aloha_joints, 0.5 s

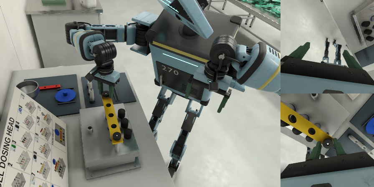R joints 116 54 -78 125 96 -99 65, 409 -225 988, 0 1 -100, 11 -99 -1, 41. L joints 142 45 -81 122 121 -102 82, 361 175 1123, -1 0 -100, 0 -100 0, 110. Torso joints 405. Base. Camera 964 227 1612, -67 -34 -65, -51 85 8
[2.486, 0.782, -1.420, 2.124, 2.104, -1.785, 1.427, 1.00, 2.027, 0.940, -1.357, 2.178, 1.680, -1.734, 1.134, 0.37, 0.405, 0.000, 0.000, 0.000]

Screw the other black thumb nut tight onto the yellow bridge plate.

[2.484, 0.782, -1.421, 2.125, 2.103, -1.784, 1.427, 1.00, 1.987, 0.935, -1.314, 2.172, 1.673, -1.757, 0.011, 0.37, 0.405, 0.000, 0.000, 0.000]
